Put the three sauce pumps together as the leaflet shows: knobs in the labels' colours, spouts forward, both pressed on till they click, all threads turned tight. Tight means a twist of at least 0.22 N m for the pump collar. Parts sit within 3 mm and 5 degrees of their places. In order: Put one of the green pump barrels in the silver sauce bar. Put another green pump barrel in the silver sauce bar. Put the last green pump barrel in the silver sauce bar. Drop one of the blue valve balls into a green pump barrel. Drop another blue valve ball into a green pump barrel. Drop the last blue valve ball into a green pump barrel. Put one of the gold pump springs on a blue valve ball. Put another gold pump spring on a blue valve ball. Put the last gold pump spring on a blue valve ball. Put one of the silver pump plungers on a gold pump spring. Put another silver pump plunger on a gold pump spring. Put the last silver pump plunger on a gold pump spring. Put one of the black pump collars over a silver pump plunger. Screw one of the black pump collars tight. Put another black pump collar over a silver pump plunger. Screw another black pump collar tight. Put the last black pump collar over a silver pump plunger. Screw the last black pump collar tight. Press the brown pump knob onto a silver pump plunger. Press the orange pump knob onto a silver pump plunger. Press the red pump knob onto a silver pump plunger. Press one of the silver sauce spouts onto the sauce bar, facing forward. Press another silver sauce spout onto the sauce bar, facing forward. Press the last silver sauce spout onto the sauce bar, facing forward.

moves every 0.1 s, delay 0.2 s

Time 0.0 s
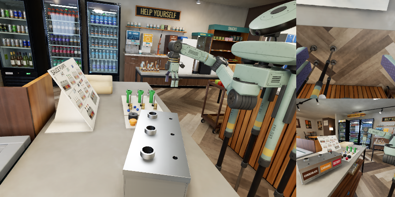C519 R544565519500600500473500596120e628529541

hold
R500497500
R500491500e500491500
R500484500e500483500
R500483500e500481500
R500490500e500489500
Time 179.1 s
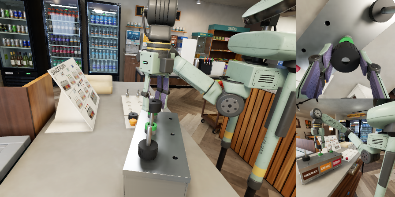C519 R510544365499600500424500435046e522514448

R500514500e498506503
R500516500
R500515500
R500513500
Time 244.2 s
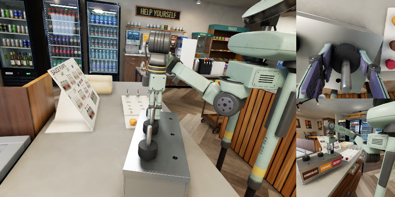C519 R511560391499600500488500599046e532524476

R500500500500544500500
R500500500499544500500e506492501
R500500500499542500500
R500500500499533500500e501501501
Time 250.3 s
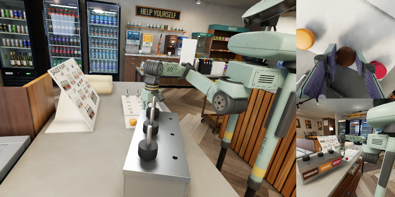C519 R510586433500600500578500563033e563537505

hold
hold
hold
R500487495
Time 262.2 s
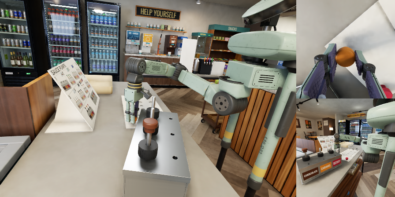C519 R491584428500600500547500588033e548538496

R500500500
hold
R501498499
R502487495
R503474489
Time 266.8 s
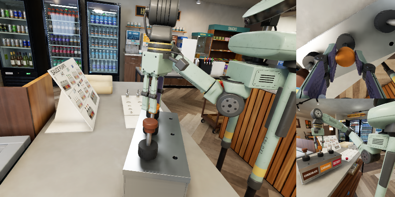C519 R510542364499600499556502583033e524511449

R499500501
R500496500
R500493500
R500491501e503493499
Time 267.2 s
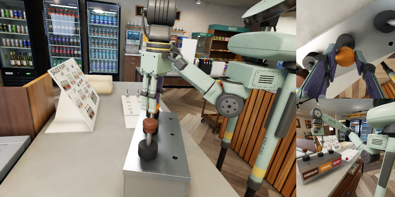C519 R510541364500600500556500583033e524511448

R500494501e503494500
hold
hold
R501503501
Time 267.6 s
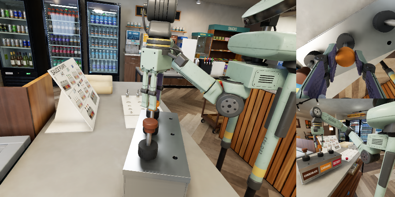C519 R510539364500600500556500583033e525510448

R501508501501500500513
R500508501
R499504500500500500500
R500500499
hold
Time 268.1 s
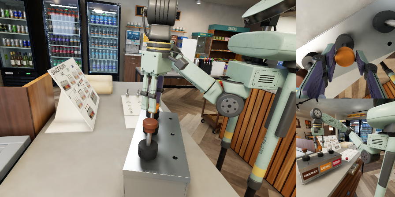C519 R510542365500600500556500583045e524511449

hold
hold
R500488501
R501477504
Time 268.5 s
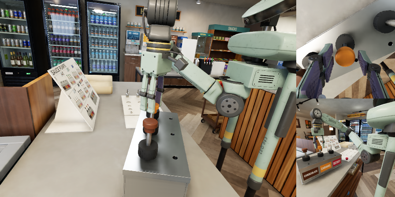C519 R510542364500600500556500583046e524511448

R504477513
R506485524500500500503
R508494539500500500503e512501533
R511499549
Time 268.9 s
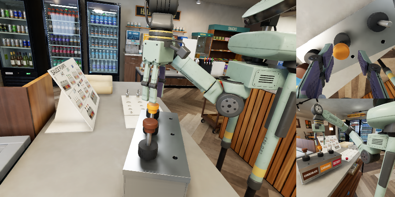C519 R511533370500600500556500583046e527508451

R513503554
R513507555
R512511553
R512515552e528515546
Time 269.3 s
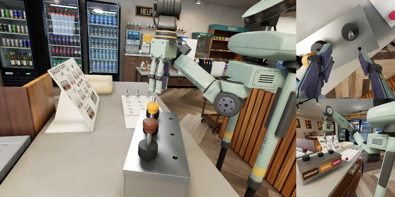C519 R517534391499600499556501583049e534513471

R511524547e536510544
R510533542e542508543
R509540539e540515539
R509541538e542515535
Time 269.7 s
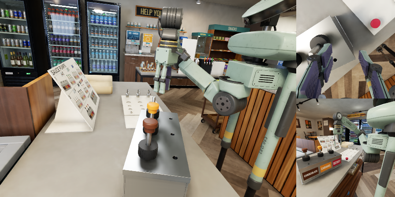C519 R522544411499600500556501583049e549519489

R508543536e540518531
R508544533e541515526
R507545530e537518522
R506545528e537516519
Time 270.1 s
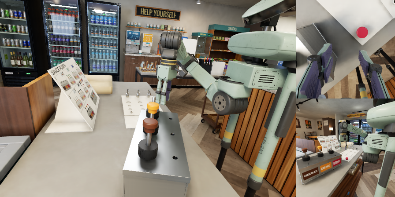C519 R526562426500600500556500583049e566526503

R505536522e531508512
R504526516e523505508
R502512508
hold
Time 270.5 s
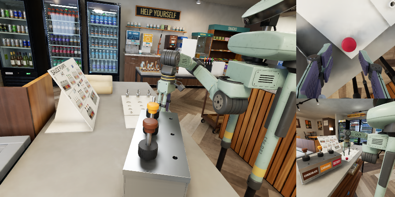C519 R528578435500600500556500583049e579531508

R500500500
hold
R500501500
R499508500
R499515500
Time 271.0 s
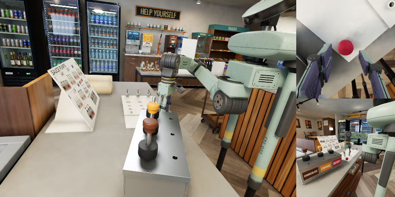C519 R528579436500600500556500583049e580532509

R500521500
R501521500
R501517500
R500510500
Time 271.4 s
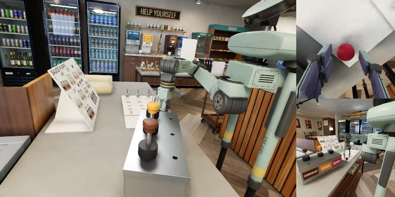C519 R528587436500600500556500583049e580536510

hold
R500501500
R500500500500500500460
R500500500500500500460
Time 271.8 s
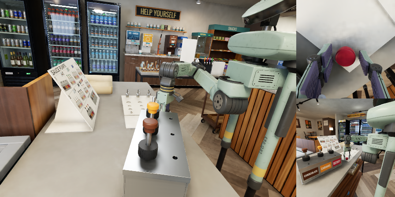C519 R528589436500600500556500583049e580537510

R500500500500500500460
R500500500500500500460
R500500500500500500464
hold
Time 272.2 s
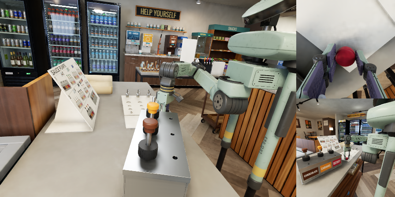C519 R528589436500600500556500583034e580537510

hold
hold
R500499500
R500494500
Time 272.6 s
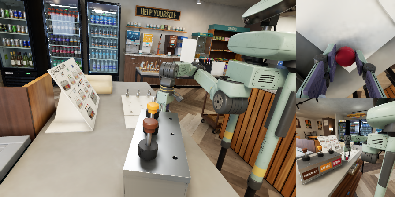C519 R528589436500600500556500583033e580537510

R500488500
R500485500
R500486500
R500491500
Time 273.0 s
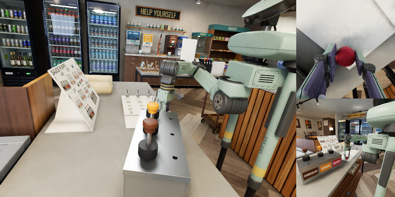C519 R528585436500600500556500583033e580535510

hold
hold
hold
R496488493
R493476486500498500500e484480489
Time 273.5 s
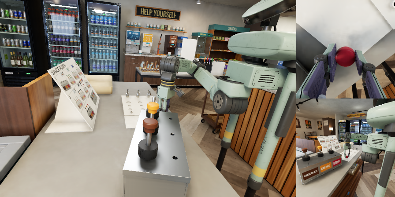C519 R528583436500600500556500583033e580534509

R490464479501495500500
R488458475500493500500
R487455472500491500500
R486454471500490500500
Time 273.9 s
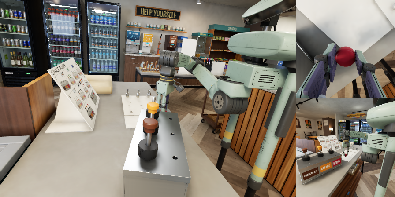C519 R525571429500600501552500585033e570525504

R485456469500489500500
R484458467500488500500e471475469
R483460466500487500500e472476467
R483460464500487500500e472478464
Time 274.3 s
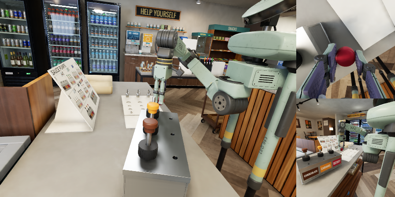C519 R519552417500600501539500592033e557514492

R481468461500486500500e469485462
R480479460500486500500e461499461
R482491464500490500500e464506467
R487502473500494501500
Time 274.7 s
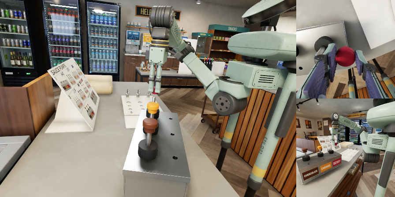C519 R511537402500600501520499598033e543508476

R493504487
hold
R499501500499500500500
hold
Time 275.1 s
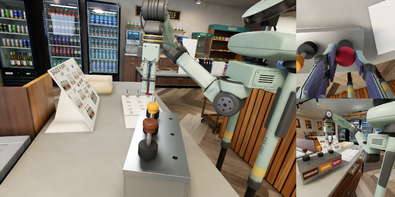C519 R506537392500600501512499599033e537509470

R501500500
R506500500
R512500500
R514501499
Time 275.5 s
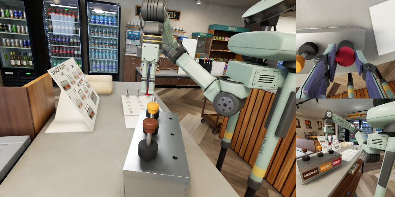C519 R506537392500600500512500599033e537510471

R512501499
R507503499499500499500
R503506500
R500508500
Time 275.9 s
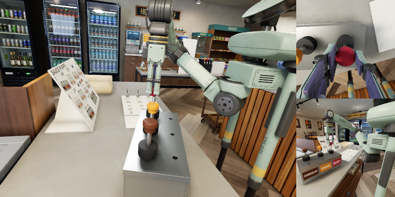C519 R511537392499600500512500599033e538510472

R500507500
R500504500
hold
hold
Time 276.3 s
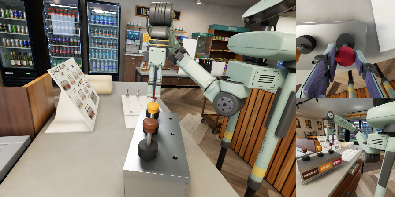C519 R512540392500600499512501599033e537511473

hold
R500504500
R500508500
R500510500
R500512500
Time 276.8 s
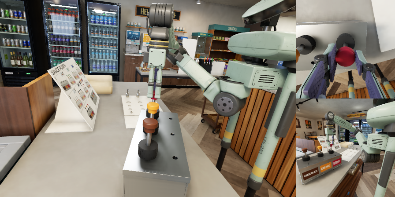C519 R512541392500600499512501599033e537512473

R499516500e501503503
R499519500e500504503
hold
R498519500501500499500
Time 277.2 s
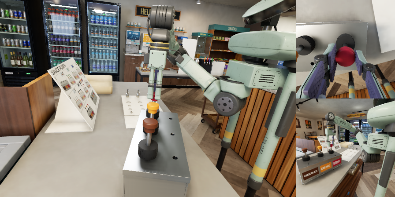C519 R512542392499600499512501599033e538511473

R498519501
hold
R498518501
R498512501
R498505501
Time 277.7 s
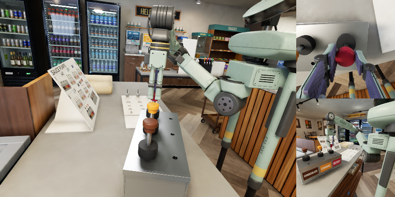C519 R512542392499600498512502599033e538511474

R499500501
R499496501
R500493501
R500491501
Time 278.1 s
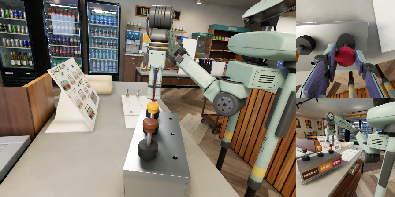C519 R512541392501600499512501599033e537511473

R500494501
hold
hold
R500503501
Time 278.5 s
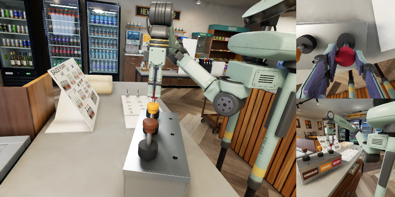C519 R512540392501600499512501599033e538511473

R500508501501500500513
R500508501
hold
hold
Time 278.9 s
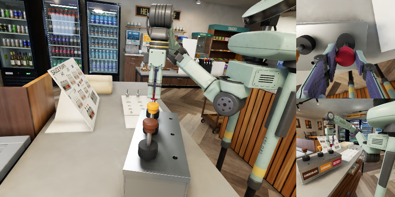C519 R512542392501600499512501599039e537512473

hold
hold
R499488501
R500476503
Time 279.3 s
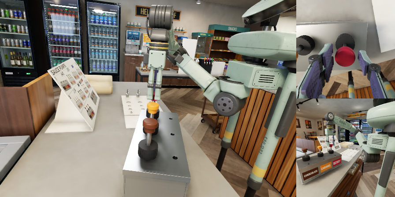C519 R512542392500600500512500599046e537511473

R500477512500498500500
R499485524500495500482e509501512
R498493536500489500500e510512522
R498499544500484499500e512517527
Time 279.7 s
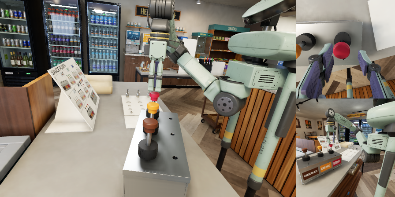C519 R511533397500600499509501600046e539510474

R498505547501481499500e518516530
R498509546501480499500e525510530
R499512546501480499500e528508529
R499514546501481499500e530509528
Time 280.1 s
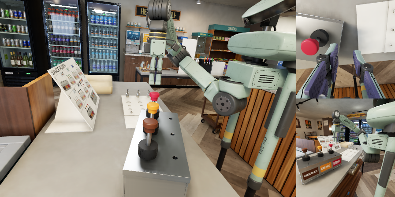C519 R511535415501600500483500599028e547516486

R498514546501481499500e530509525
R498514545501481499500e530508522
R498514546501481499500e530507520
R498514546501480499500e529508518
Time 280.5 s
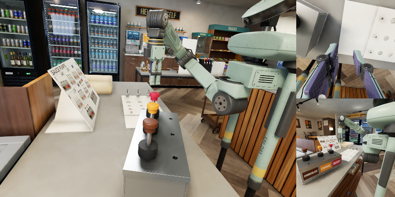C519 R511540435503600501457500590028e560520497

R498514546501480499500e528509516
R498514545501481500500e527507513
R498514545501481500500e531499510
R498514546502481500500e536491507
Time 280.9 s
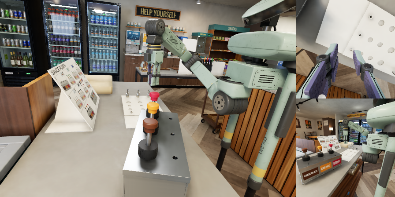C519 R510546454503600502433501575028e572524504

R498513547502480500500e535488504
R499513546501480499500e527496504
R499514546501480499500e523500504
R498514545501481500500e518506505
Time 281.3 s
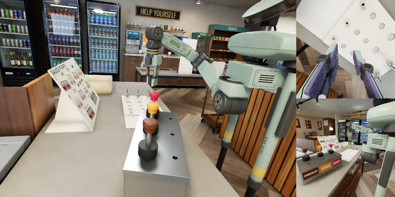C519 R510552474504600505415500553028e586521506

R498514546502481500500e517505504
R498514546502480500500e516504503
R498514546502480501500e513508504
R498513545501481501500e509514506
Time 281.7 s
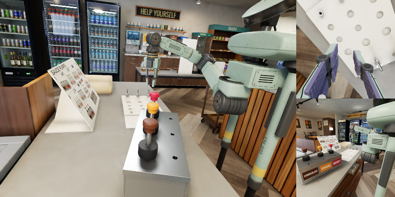C519 R510558493503600507404501527028e593523507

R497514546501481500500e507513505
R497515545502480500500e508504502
R498514546502480500500e507502501
R498513545502482501500e505506502
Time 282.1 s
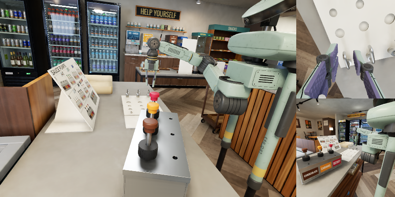C519 R509564512500600508400500500028e596527509

R498515536501488501500
R498514525501494500500
R499509513
hold
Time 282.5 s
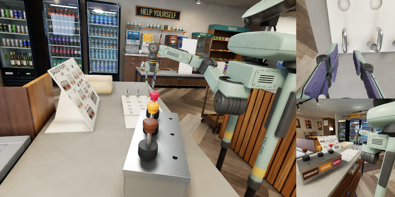C519 R509570528498600509402500482028e597531510

hold
hold
R499509500501499501500
R499520500502498501500
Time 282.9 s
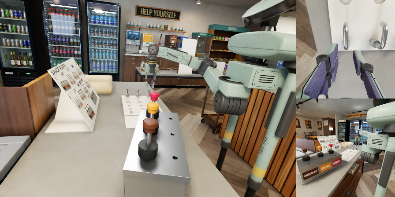C519 R509571529498599510402500481028e597532510

R499527501e505511503
R499526502
R500519502
R500512502
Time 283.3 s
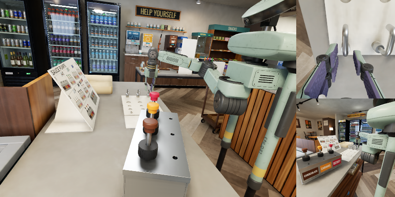C519 R509580529497599512402500480028e599536512

R500504501
hold
hold
R500500500501500500472
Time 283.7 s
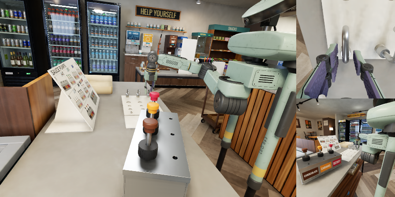C519 R509584530497599512402500479028e599538512

hold
hold
hold
hold
hold
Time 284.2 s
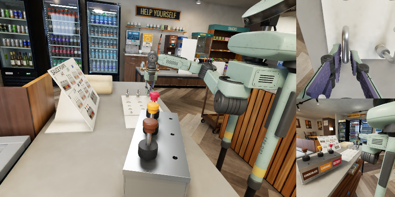C519 R509584530497599513402500479009e599538512

hold
hold
hold
hold
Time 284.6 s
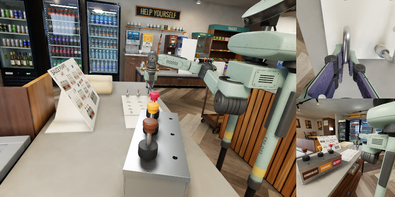C519 R509584530497599512402500479008e599538512

R500499500
R500494499
R501487499
R501484498
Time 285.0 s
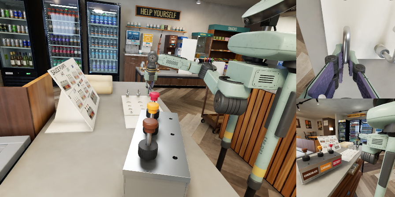C519 R509583530497599512402500479007e599537512

R501485498
R500491499
hold
hold
